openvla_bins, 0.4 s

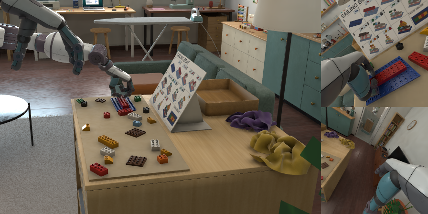R -265 -99 979, -3 94 34, 100 3 0, 119, tips 21 -14 152, 30 130 154, 6 130 155. L -196 -51 2147, -3 93 36, -96 7 -27, 1, tips 24 -42 135, 27 -74 137, 8 -54 93. Base. Camera 736, 2 -94 -35

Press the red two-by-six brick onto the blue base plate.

128 128 128 128 128 128 255 128 128 128 128 128 128 128 128 128 128 127 126 128 126 127 17 128 130 127 127 126 127 128 128 128 128 128 128
